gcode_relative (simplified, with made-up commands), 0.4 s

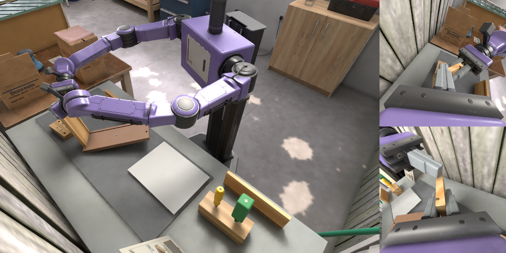R 716 -48 977, 28 90 -33, 92 -35 -19, 19. L 735 -14 1027, 42 -75 -50, -84 -54 10, 0. Base. Camera 614 773 1624, -35 -58 -74, -87 48 4

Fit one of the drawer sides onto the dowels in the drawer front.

T1 G91 G1 X-0.9 Y-0.2 Z-3.3 A0.0 B0.0 C0.0 S0.3
T2 G91 G1 X-1.3 Y0.6 Z-4.7
